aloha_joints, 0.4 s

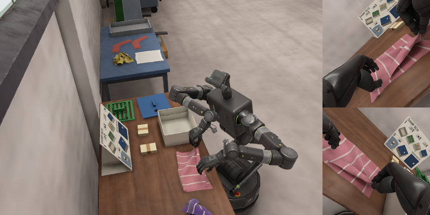R joints 128 -6 -91 100 81 -101 119, 426 115 86, 0 0 -100, 96 -28 0, 0, tips 15 38 126, 21 51 126, 4 48 126, -13 47 122, -28 49 109. L joints 82 84 -55 121 91 -52 5, 493 294 66, 19 -13 -97, -82 53 -22, 30, tips 15 -27 124, 21 -71 125, 4 -72 125, -13 -73 122, -27 -74 109. Torso joints 135. Base. Camera 1220 1210 1356, -38 -72 -58, -86 51 -7
[1.429, 1.463, -0.966, 2.118, 1.584, -0.911, 0.089, 0.31, 0.015, -0.027, 0.124, 0.021, -0.071, 0.125, 0.004, -0.072, 0.125, -0.013, -0.073, 0.122, -0.027, -0.074, 0.109, 2.242, -0.100, -1.589, 1.743, 1.421, -1.766, 2.080, 0.00, 0.015, 0.038, 0.126, 0.021, 0.051, 0.126, 0.004, 0.048, 0.126, -0.013, 0.047, 0.122, -0.028, 0.049, 0.109, 0.135, 0.000, 0.000, 0.000]

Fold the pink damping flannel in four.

[1.295, 1.588, -1.045, 2.240, 1.537, -0.491, 0.056, 0.37, 0.015, -0.021, 0.125, 0.021, -0.072, 0.126, 0.004, -0.072, 0.125, -0.013, -0.073, 0.122, -0.027, -0.074, 0.109, 2.241, -0.069, -1.570, 1.762, 1.401, -1.729, 1.998, 0.00, 0.017, 0.063, 0.116, 0.020, 0.038, 0.121, 0.005, 0.041, 0.123, -0.013, 0.047, 0.122, -0.028, 0.049, 0.109, 0.135, 0.000, 0.000, 0.000]
